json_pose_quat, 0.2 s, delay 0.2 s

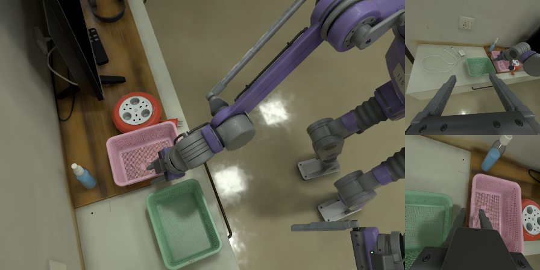R 701 -100 69, 47 -22 -85, -1 -97 24, 31. L 464 234 297, 73 -34 -59, -17 -93 33, 80. Camera 675 256 980, -14 -42 -89, -95 32 0
{"right": {"position": [0.701, -0.100, 0.069], "rotation": [0.120, 0.963, 0.023, 0.242], "gripper": 0.031}, "left": {"position": [0.464, 0.234, 0.297], "rotation": [0.188, 0.891, -0.008, 0.413], "gripper": 0.080}}

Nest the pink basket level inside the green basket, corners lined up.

{"right": {"position": [0.703, -0.101, 0.065], "rotation": [0.119, 0.962, 0.027, 0.242], "gripper": 0.026}}
